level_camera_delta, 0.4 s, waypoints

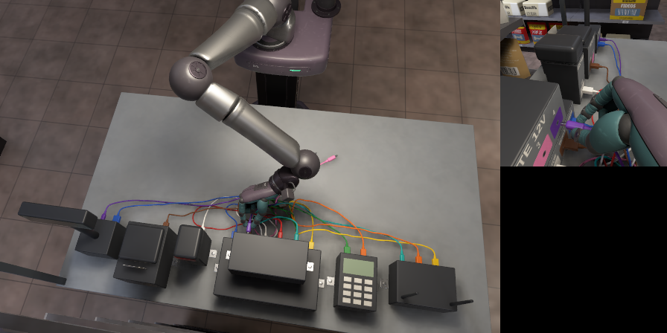R -71 1035 280, -19 77 -60, -97 -6 22, 0, tips 15 36 125, 16 57 126, 7 45 62, -10 43 55, -22 42 50. Base. Camera 1950, -6 91 40, 100 7 0

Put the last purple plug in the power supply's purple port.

R499500493501499500499t500518494i503481492m500500501r500500501l500500500 B500501500
